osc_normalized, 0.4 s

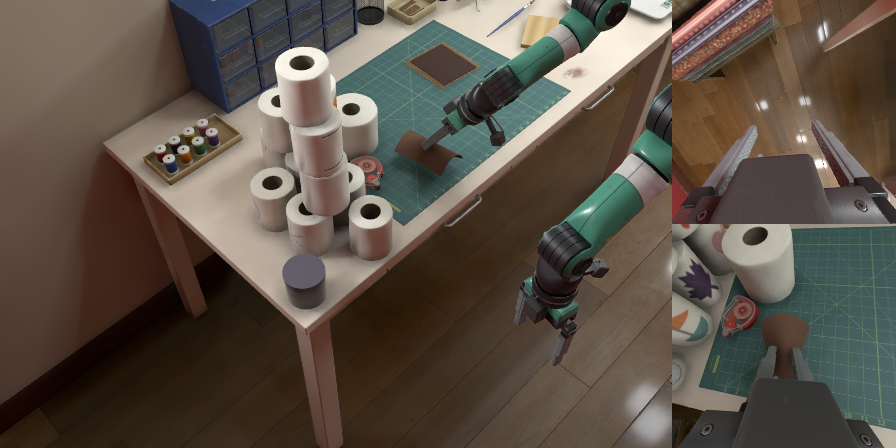R 271 -327 825, 30 -48 -83, -94 -31 -16, 22. L 421 200 866, 0 0 -100, 0 -100 0, 80. Base. Camera 977 593 1923, -28 -58 -77, -87 50 -5

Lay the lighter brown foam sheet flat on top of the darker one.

[-0.332, -0.415, 0.016, 0.056, 0.181, -0.065, 0.46, 0.000, 0.000, 0.000, 0.000, 0.000, 0.000, -1.00, 0.000, 0.000, 0.000]
